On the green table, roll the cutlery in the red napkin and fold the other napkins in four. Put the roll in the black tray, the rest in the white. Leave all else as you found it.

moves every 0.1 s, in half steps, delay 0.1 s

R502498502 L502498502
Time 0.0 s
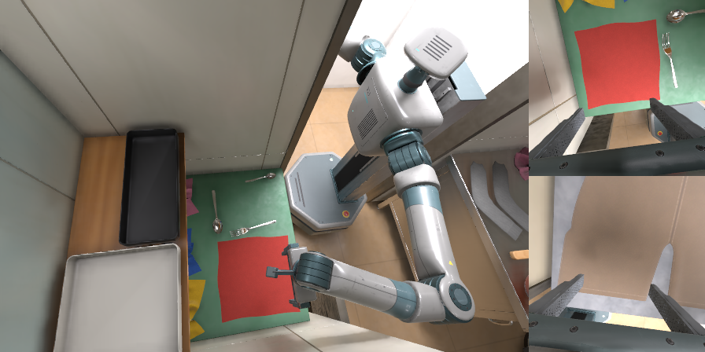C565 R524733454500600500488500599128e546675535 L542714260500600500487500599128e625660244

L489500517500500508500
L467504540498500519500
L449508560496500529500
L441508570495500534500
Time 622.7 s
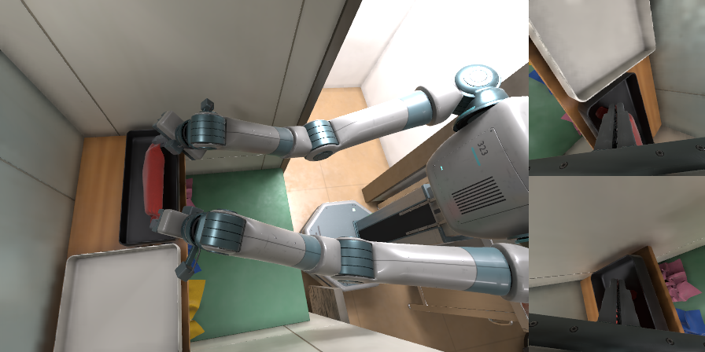C565 R441670350439573530566568468003e558656350 L448670289435573520427432509003e570656267

R479510496 L480512494
R483512497 L480510494
R483508497 L485510495
L491504496
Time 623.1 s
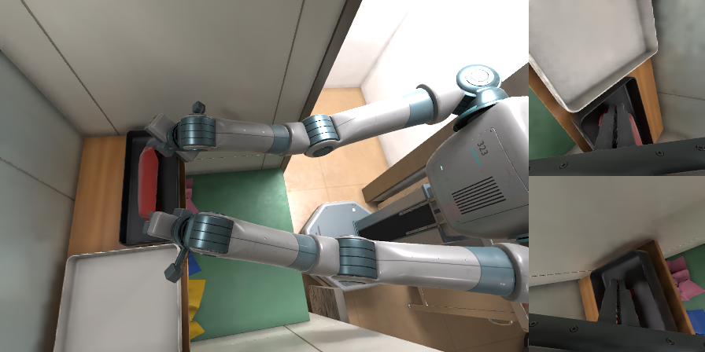C565 R436673349440574530567567467003e556649350 L443673288436574520426433509003e568650266

hold
hold
hold
hold
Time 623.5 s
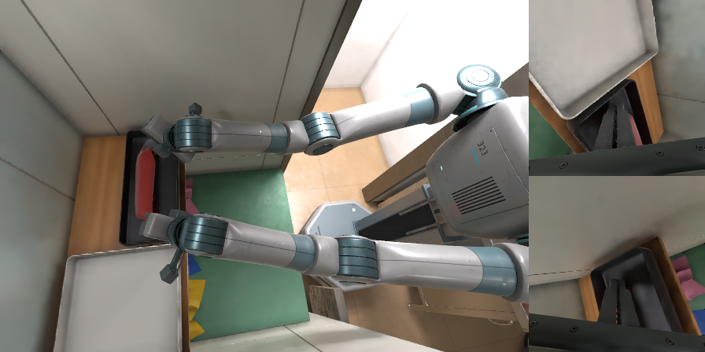C565 R434674349440574529566567467003e555647349 L442674288435574520426433509003e568648266

R504498501 L506496499
hold
hold
hold
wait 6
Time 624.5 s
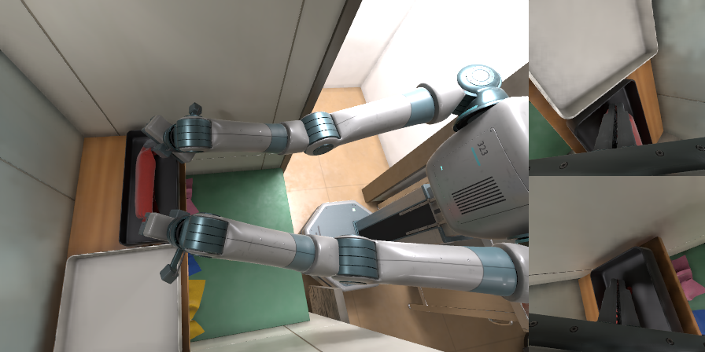C565 R434674349440574529567567467003e555647350 L442674288435574520426433509003e568648266

hold
hold
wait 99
R504500501 L504500499
R504502501 L504502499
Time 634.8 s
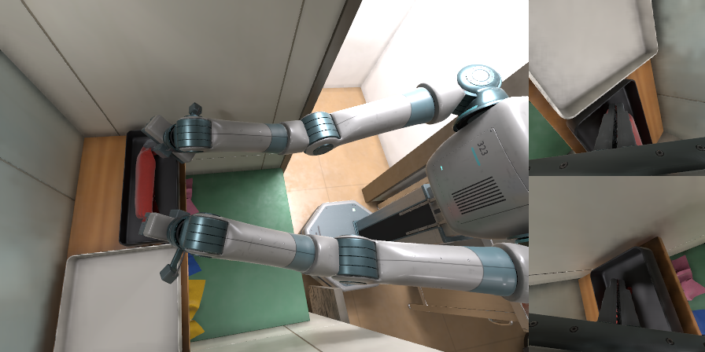C565 R434674349440574529567567467003e555647350 L442674288435574520426433509003e568648266

R502506500 L504506499
R502506500 L504504499
L504504499
hold
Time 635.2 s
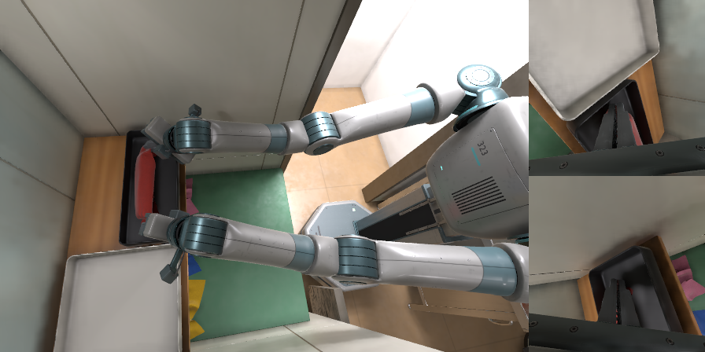C565 R434675348440574529567567467003e555647349 L441675288435574520426433509003e568648266

hold
hold
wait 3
R508496500 L508496498
R510496500
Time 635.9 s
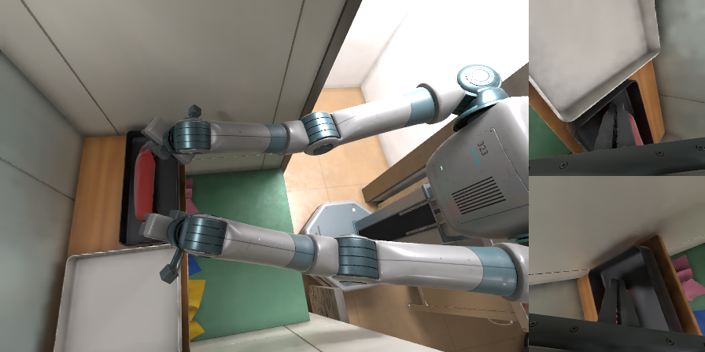C565 R434676348440574529566567467003e555647349 L441676288435574520426433509003e568648266

L508496498
hold
hold
hold
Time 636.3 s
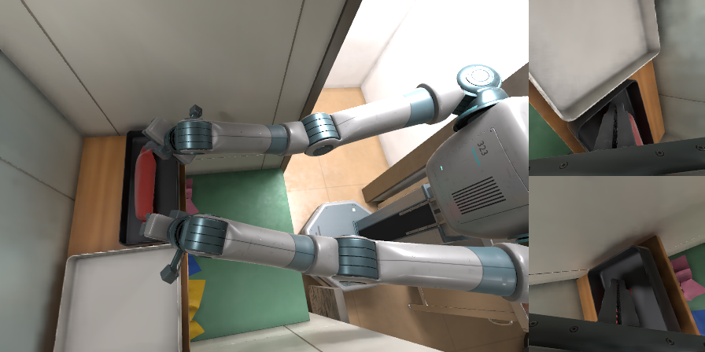C565 R434676348440574529566567467003e555648349 L441676288435574520426433509003e568648266

hold
hold
hold
hold
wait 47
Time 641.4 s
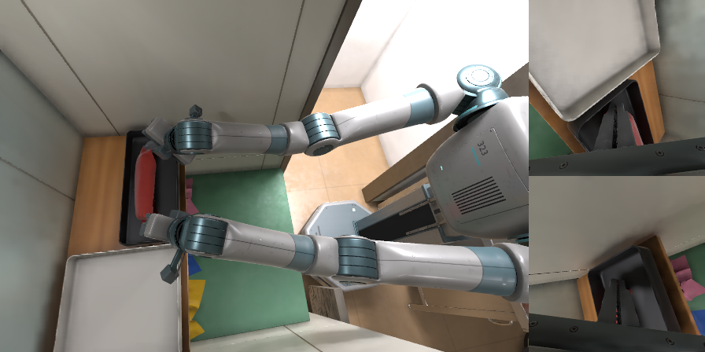C565 R434676348440574529566567467003e555648349 L441676288435574520426433509003e568648266

R504496501500500500510 L506494499500500498510
R505494503500500500515 L505494497500500498515
R505492503 L505492497
R507492503 L509492496
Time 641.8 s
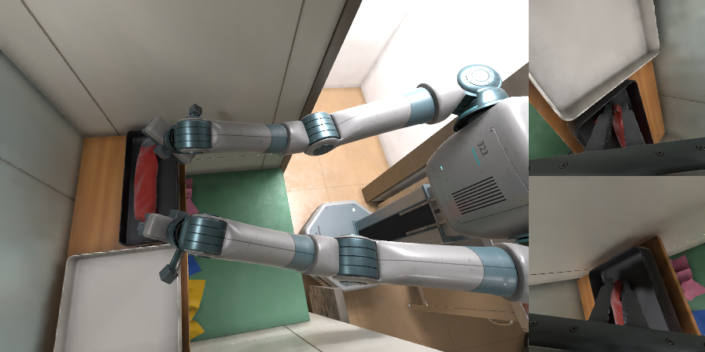C565 R434675349440574529566567467018e555647349 L442675288436574520426434509018e568647266

R518478498 L521478492500500502500
R530462496 L534462487
R542452493502498502500 L543452483501500504500
R545446492503500504504e506522501 L548448484501500504503
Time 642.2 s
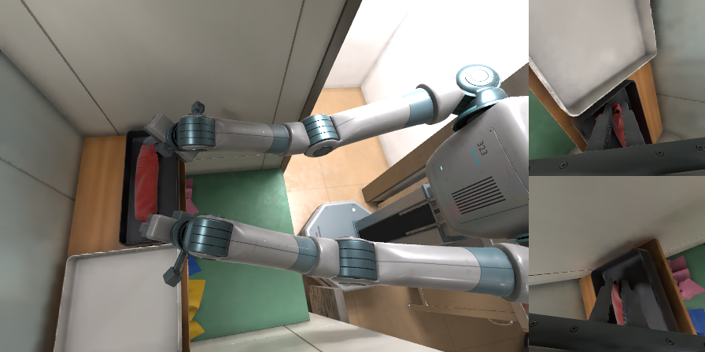C565 R437671348439574529566567467018e556649349 L445671286435574520426433509018e568650266

R555446490503498505500 L556446486501498506500e512540487
R565440488504498509500 L565440490502498510500
R573438489504498511500 L572438493502496512500
R577436488506498511500 L575436496502496512503
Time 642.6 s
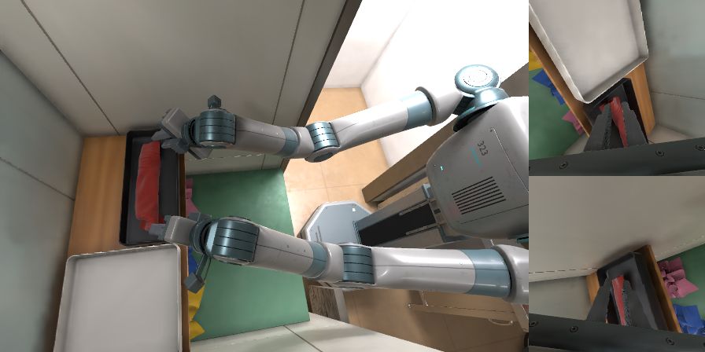C565 R447661346436571530564571470022e558657349 L455661284432570520430429508021e571660264

R579434487506498511500 L575434496502496512500
R573438489506496511503 L571438497502496512500
R552458493 L549458498
R526480497 L524480499
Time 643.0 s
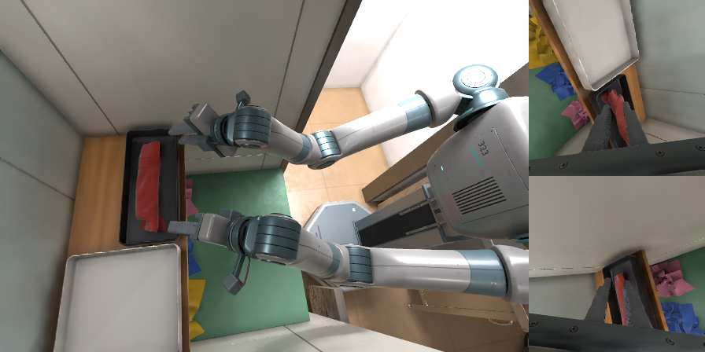C565 R460650344430565530559576474025e562666347 L468650283426564519435424504024e575668264

L506494501
R500498500
hold
hold
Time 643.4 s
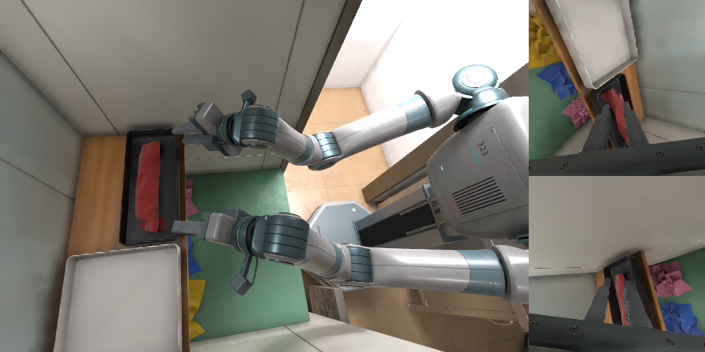C565 R461649344430564531559576474025e563667347 L469649283426564519435424504024e575669265

hold
hold
hold
R500498500 L498498502
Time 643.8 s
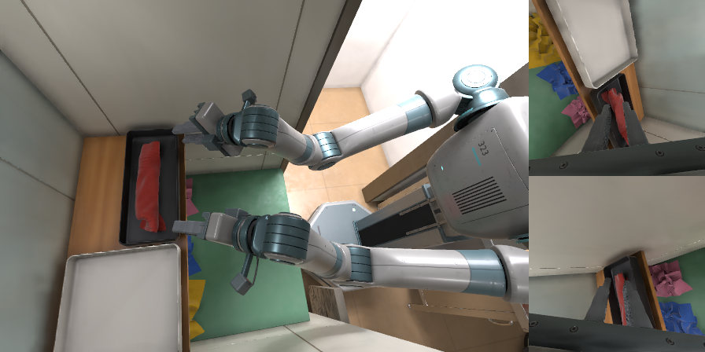C565 R462649344430564531559576474025e563666347 L469649283426564519435424504024e575669265

R500498500
hold
hold
hold
R530510496501498504503 L530510496499498504504
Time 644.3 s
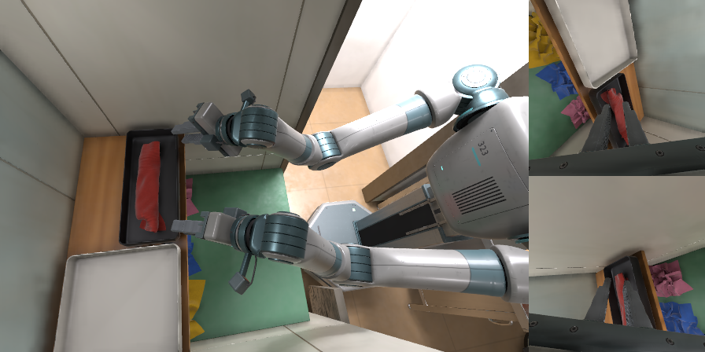C565 R461649344430564531559576474025e563666347 L469649283426564519435424504024e575669265

R555524490504496507507 L558524492500496508508
R575534486504494511500e545584509 L577534488502496510500
R579532485504492511504e548582512 L579534487502496512504
R579534487504492509500e550578512 L579536487502496510500e556580492
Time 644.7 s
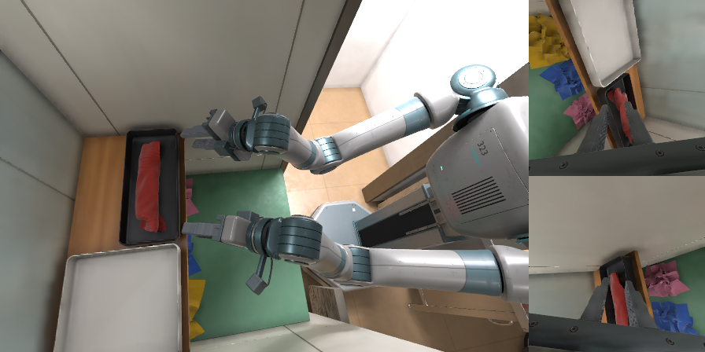C565 R468652342427561530557579477032e568675347 L476652282423561518438421503032e580678265

R573534489504494509500e549570508 L573534489500496510500e556574492
R552524493 L549524492501496506500e538548494
hold
L506502499
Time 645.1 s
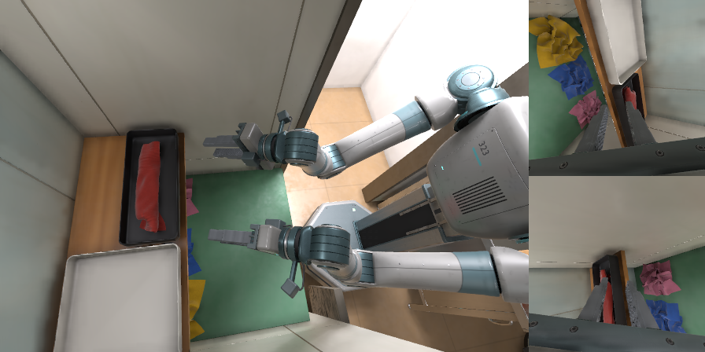C565 R481658340422556528552583481036e576689349 L489658280419556516444417501036e590691264

hold
R502498500
hold
L504500499498500500500
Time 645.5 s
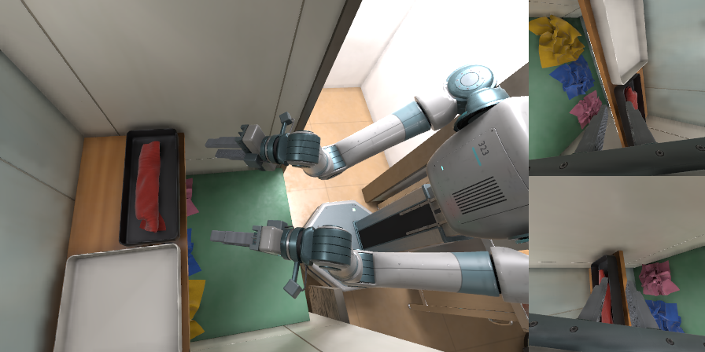C565 R482659340422556529553583481036e577689349 L489659280419556516443418500036e590692264

L504508497492504502500
L503522493486506501500e512514498
L504538489480510502500e518520500
L505552487474514501500e525528501
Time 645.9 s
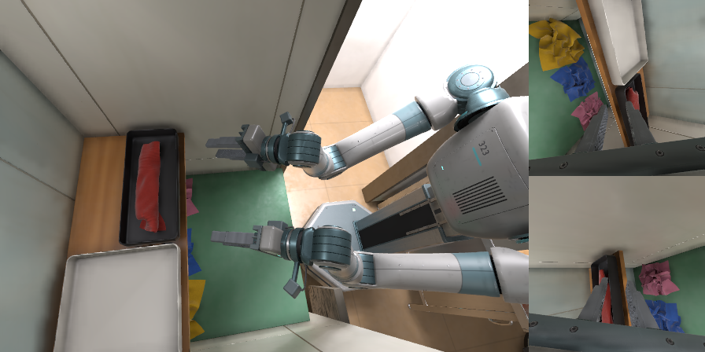C565 R482659340422556529553583481036e577689349 L489660279419556515444417505036e591693263

L507564484465518501500e532534495
L508576480457520501500e536538495
L512586477453524500500e543542493
L517596474449526501500e550546494
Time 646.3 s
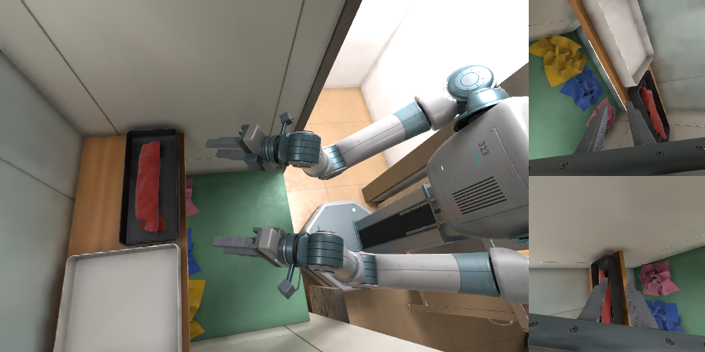C565 R482659340422556529553583481036e577689349 L490672276420558512446420527036e597699263

L521602473445530499500e554546493
L525606472442532498500e558546494
L527606474440534496500e558544494
L532606475440536496500e560542493
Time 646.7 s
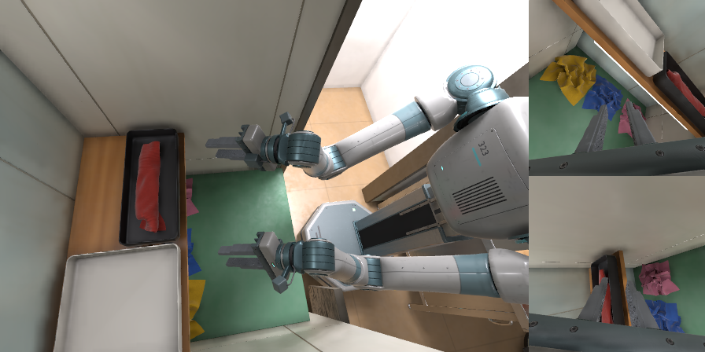C565 R482659340422556529553583481036e577689349 L493690271421562506454435561036e607707262

L536602476441536494500e560540493
L538596476445534493500e558534494
L536588478450532494500e556530496
L535580482454532493500e553526497
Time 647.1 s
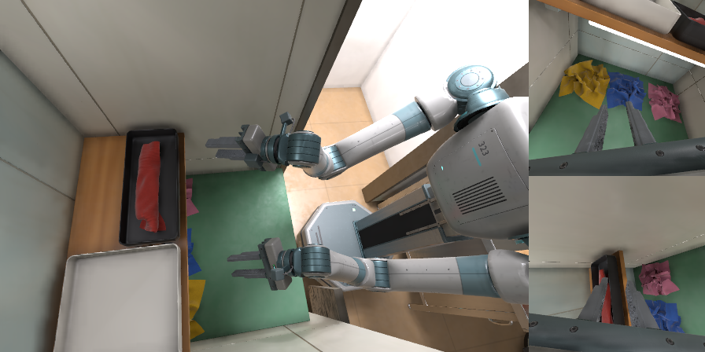C565 R482659340422556529553583481036e577689349 L499709267424565500470464588036e618715261

L534570485458528495500e544522497
L530558488466524495500e538518496
L525546491472518496500e528514498
L519532492481514496500e520508498
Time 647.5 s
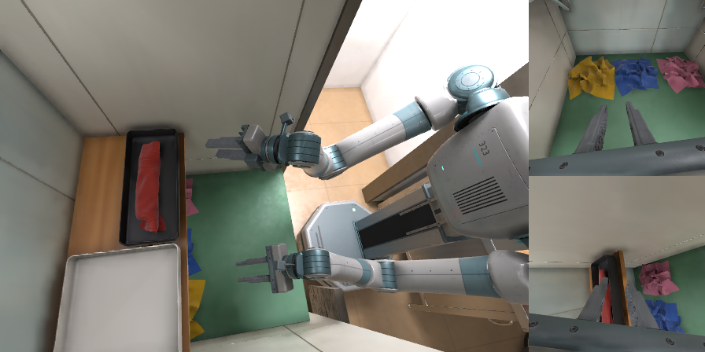C565 R482659340422556529553583481036e577689349 L504723264426567496486491599036e628720260

L514518497487508499500e510504500
hold
hold
L500496500500500500500
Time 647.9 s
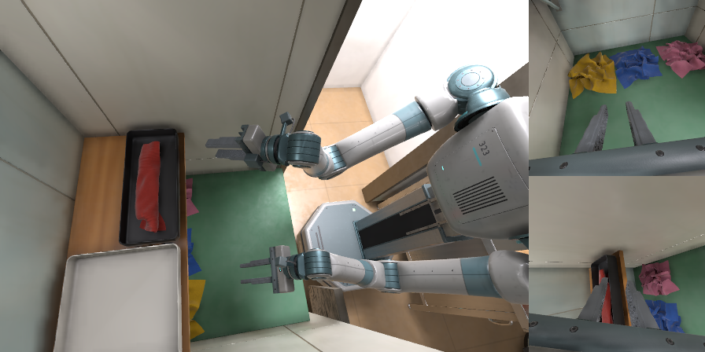C565 R482659340422556529553583481036e577689349 L507728263427568494493500600036e631721260

hold
L502498500
hold
hold
R502498500500498500500
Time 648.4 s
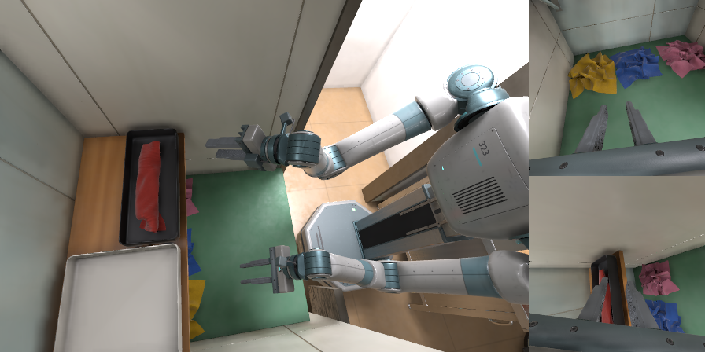C565 R482659340422556529553583481036e577689349 L507728262427568494493500600036e631721260

R502504498504496499500
R501514496509490496500
R502524491515484493500e512514499
R503534487521478492500e518520498
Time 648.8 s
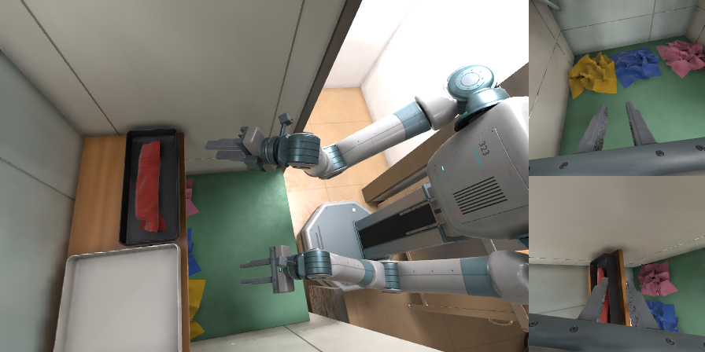C565 R482660339422556527554583486036e577689349 L507728262427568494493500600036e631721260

R504546481526474488500e524526497
R505558474532466487500e529532500
R506566470536460486500e533534501
R509576467540456485500e539538502
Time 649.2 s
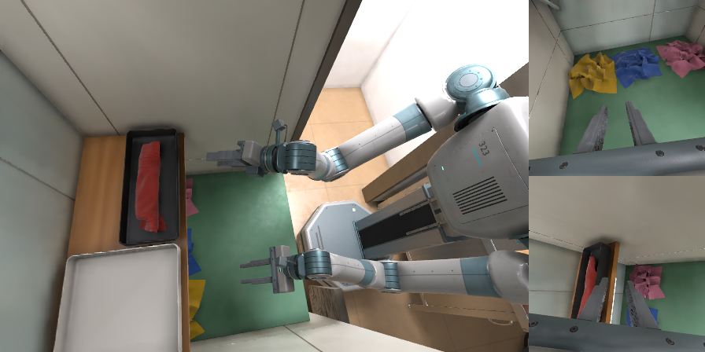C565 R482669336422558523561579510036e581694349 L507728262427568494493500600036e631721260

R513582465544452485500e542540503
R516588462546448484500e546542503
R520592459548444484500e548542504
R524594458548444486500e552540503
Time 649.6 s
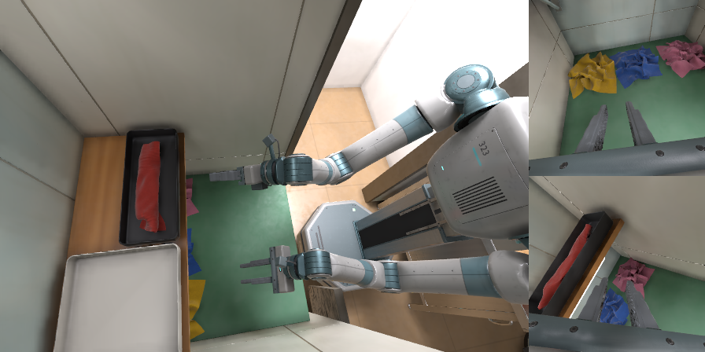C565 R484685329422560515559564549036e589702350 L507728263427568494493500600036e631721260

R528594459548442486500e554540503
R532594458547442488500e554538503
R534590460545444490500e554536505
R537586462541446491500e554534505
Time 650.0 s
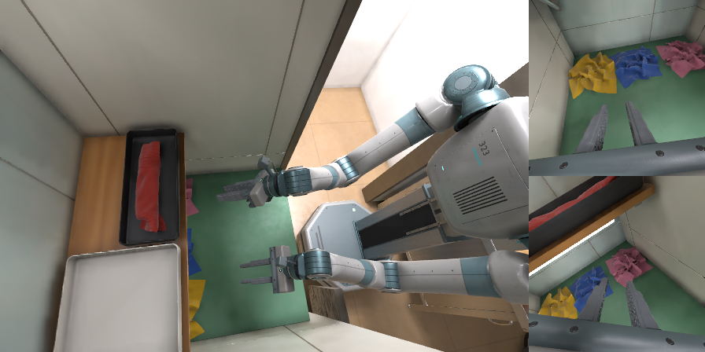C565 R489702321423564506539539583036e599709350 L507728263427568495493500600036e631721260

R537582464538448494500e552530503
R538574465536452495500e547528502
R537566470532456495500e544524503
R533556473526462497500e537518502
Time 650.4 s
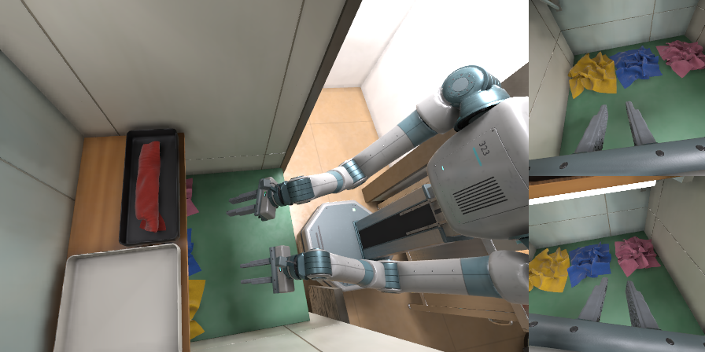C565 R495717314425566497511516598036e609715351 L507728263427568494493500600036e631721260

R530548477522468497500e531514504
R525536482516474501500e525512503
R518526488512480499500e519508502
R513514493508488500500
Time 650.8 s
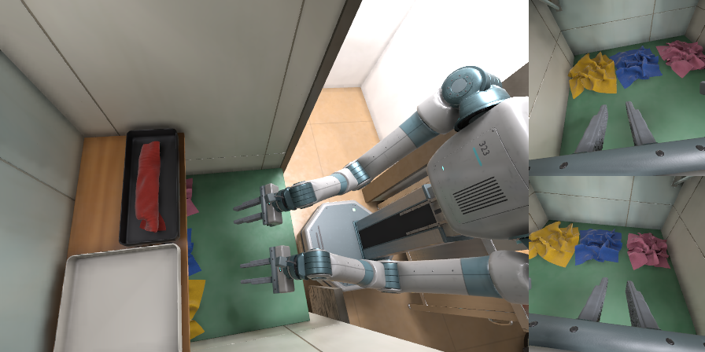C565 R500726310427568492491502600036e615718351 L507728262427568495493500600036e631721260

R507506496
hold
hold
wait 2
Re484500522
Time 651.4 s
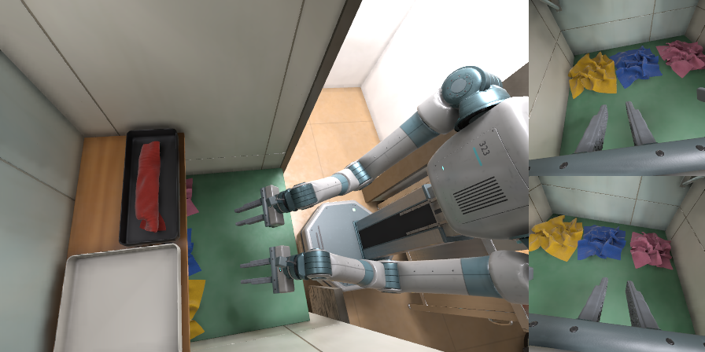C565 R501728309427568491488500599036e617719352 L507728262427568495493500600036e631721260

Re480498529
hold
hold
hold
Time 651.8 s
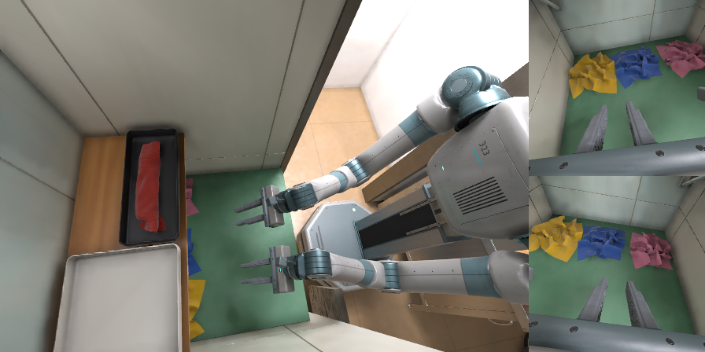C565 R501727309427568491488500599036e615719355 L507727263427568495493500600036e631721260

hold
B501499500
B507492500
L500498502 B517482500
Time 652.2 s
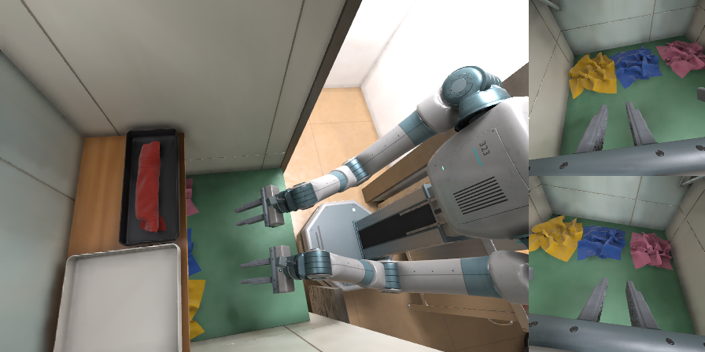C565 R501727310427568491488500599036e615719355 L507727263427568495493500600036e631721260

B524475500
B523477500
B514486500
hold
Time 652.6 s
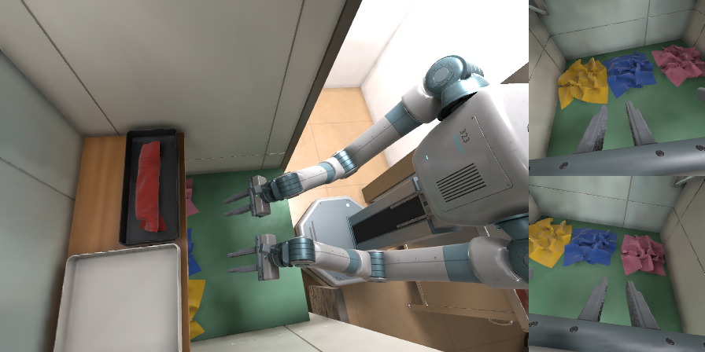C565 R489729319428569491488500599036e605719363 L495728272427568494493501600036e621721268

hold
hold
hold
hold
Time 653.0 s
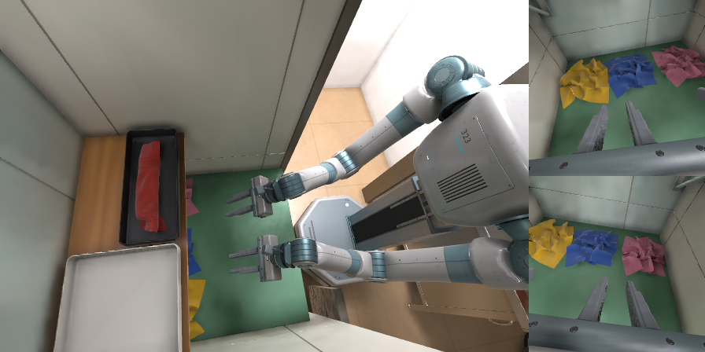C565 R492726317427568491487500599036e605719364 L497727270427568495492500600036e621721268

hold
hold
hold
hold
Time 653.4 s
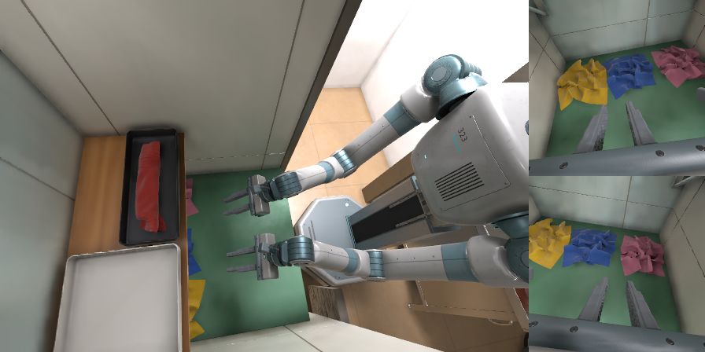C565 R490728318428568491488500599036e604719364 L496728271427568494493500600036e620721269

hold
hold
R496502499 L496502501500500500497
R473514487500494498500 L473514500500502498500
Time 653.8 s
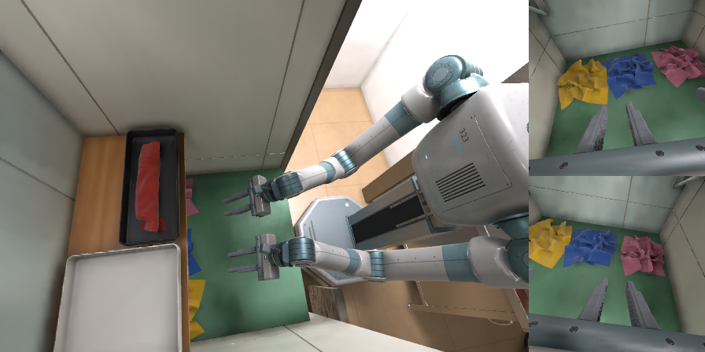C565 R490728318427568491488500599036e604719364 L496728271427568494493500600036e620721268

R444530477501490496497 L449530499499506496500
R424542469501486496500 L430542496501508496500
R417546466501486496500 L423548496501508494495
R421546466499484496500 L426546497501506494500
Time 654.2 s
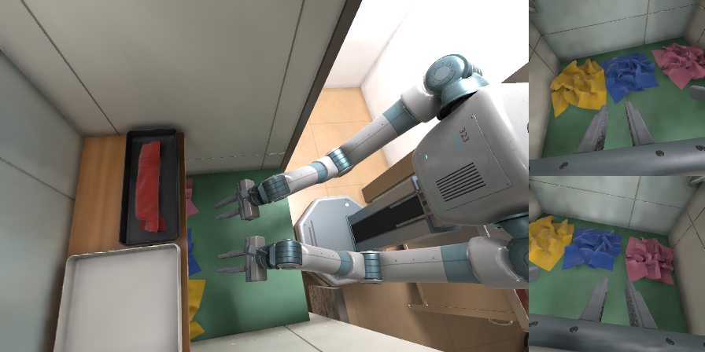C565 R480734314430570487482499598033e598716363 L486734271429570497496500600028e614719267

R427544466499484494500 L432544498501506496500
R434546469499484496500 L440544498501506496500
R440546470501486496500 L447548499500506498500
R447550470501486496500 L451548500500504498500
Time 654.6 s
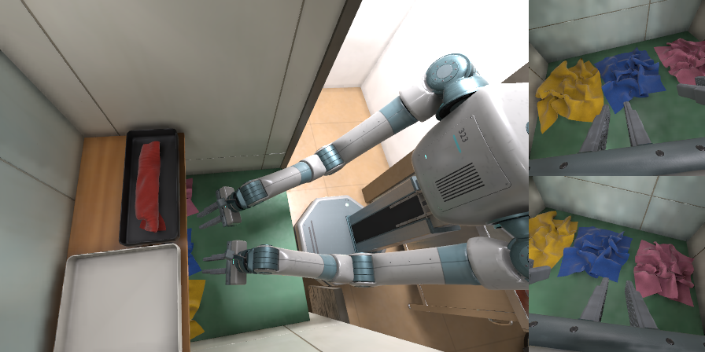C565 R466743308434572481473500596033e586708362 L474742270431572500500500600028e604713265

R451550470501486496500 L455550499500504498500
R451550472500486498500 L457550501499504496500
R456546475500488498500 L461546500499504496500
R472530483 L476530501
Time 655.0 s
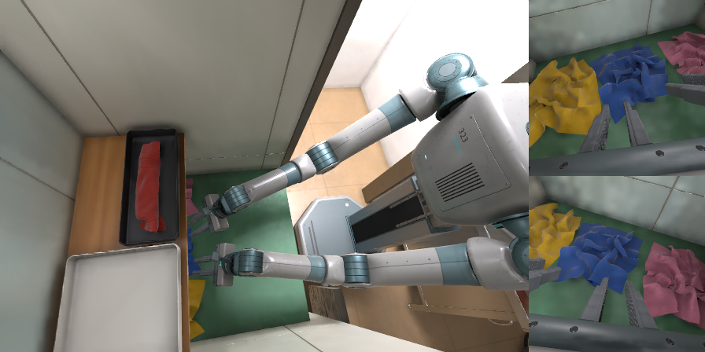C565 R456752302437574476465500594033e576699359 L465752270433574501502500600028e597708264

R490512492500496500500
hold
L504496501
hold
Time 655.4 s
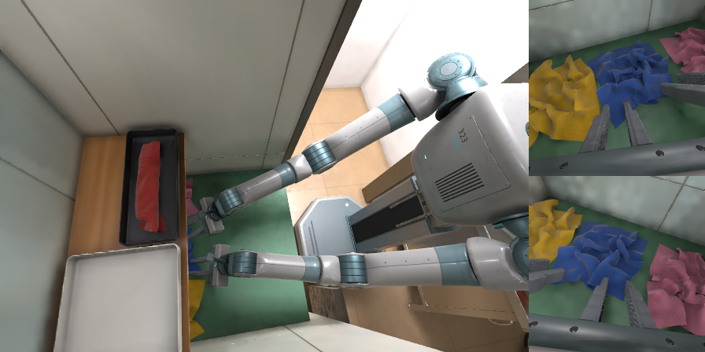C565 R453755301438574475462500593033e571694356 L462755270433574502503500600028e593705264

R500500502500500500497 L500500500
R498506500500500500497 L498506500
R496512499 L496512501
R495516497 L494518501
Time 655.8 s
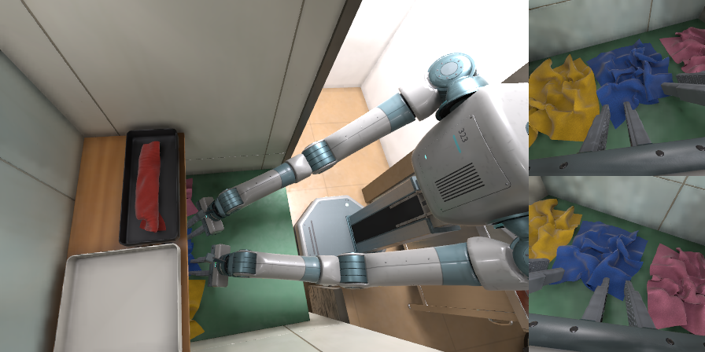C565 R453756301438574475462500593030e571694356 L462756270433574502503500600028e593705264

R494518499 L494516501
L496510501
hold
L502498502
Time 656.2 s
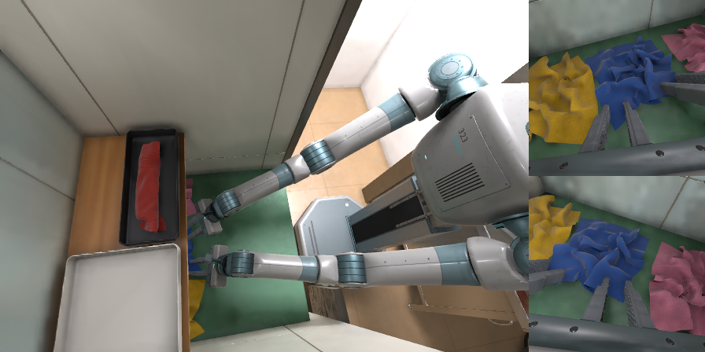C565 R451759300438574475462500593030e569691355 L461759270433574502503500600028e591704264

hold
hold
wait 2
R502500502 L502500502
R502506502 L502506502
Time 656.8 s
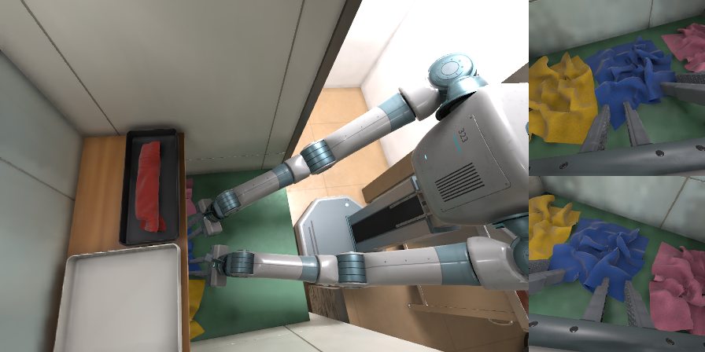C565 R452759300438574475462500593030e569691355 L461759270433574502503500600028e591704264

R504508499500500500494 L502510502500500500494
R504506499 L502508500
R504506501 L502506500
L502508500
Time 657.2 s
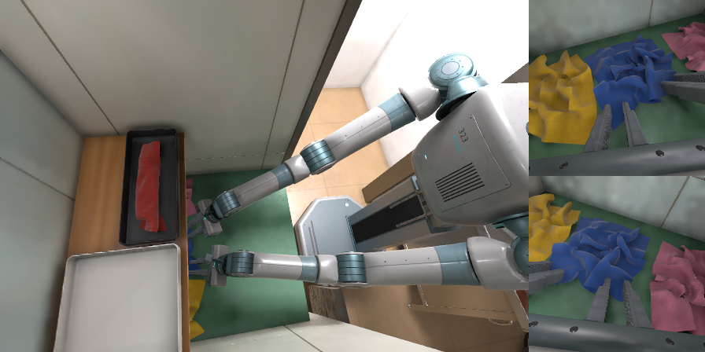C565 R451760300438574475462500593024e568690354 L461760270433574502503500600022e591703264

R505506503500500498494 L502508500500500500494
hold
R504504501
hold
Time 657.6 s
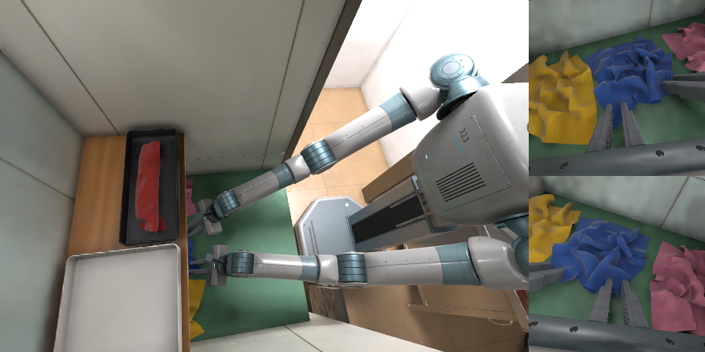C565 R451760300438574474462500593018e568690354 L461760270432574502503500600016e591703264

R504504501502500498493 L504508499500500498494
hold
L504506499
R505504503500500500500
R505504503500500500497 L504506499500500498497
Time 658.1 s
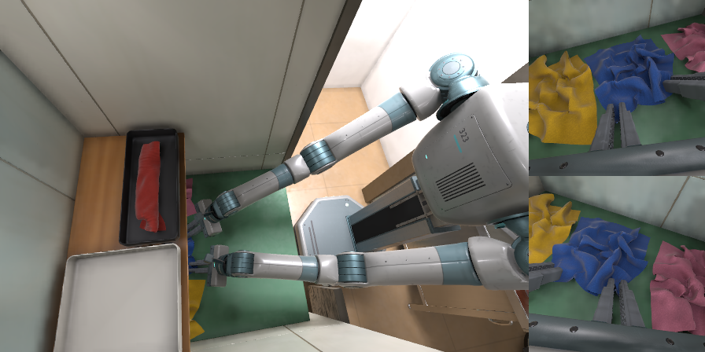C565 R451760300438574475462500593011e568689354 L461760270432574502503500600010e591703264

R505504503500500500497
R504504501500500498497
hold
L504508499502500498495
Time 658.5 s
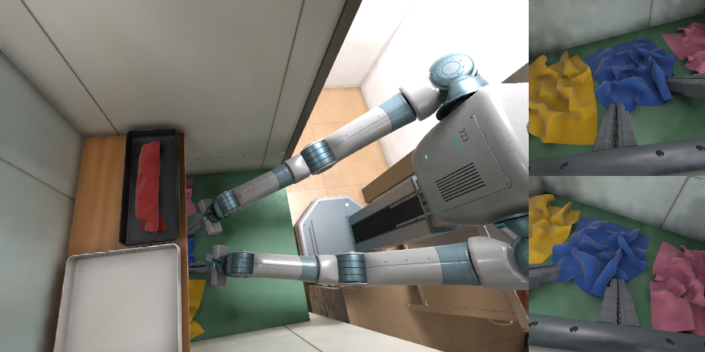C565 R451760300437574474462500593002e568690354 L461760270432574502503500600005e591703264

hold
R504502501
L504506501
R504504501
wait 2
